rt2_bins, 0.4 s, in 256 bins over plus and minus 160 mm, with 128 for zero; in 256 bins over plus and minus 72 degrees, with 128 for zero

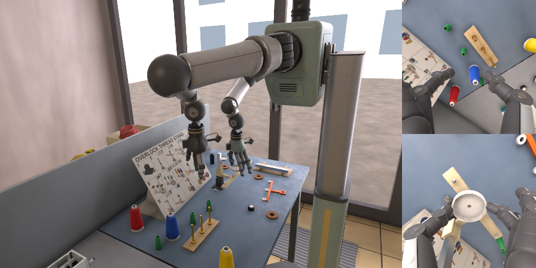R 322 -42 114, 1 0 -100, -86 50 0, 52, tips 0 -35 145, 23 78 144, 0 35 146, -23 79 145. L 322 298 247, -1 0 -100, -71 70 0, 46, tips 0 32 144, 23 -103 129, 0 -31 146, -23 -100 132. Base. Camera -170 1039 701, 51 -80 -33, -85 -52 -5

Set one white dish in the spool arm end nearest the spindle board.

0 128 203 128 128 128 128 179 128 128 128 128 128 128 128 128 128 128 128 128 128 128 128 128 128 128 162 128 128 128 128 128 128 128 128 128 128 128 128 128 128 128
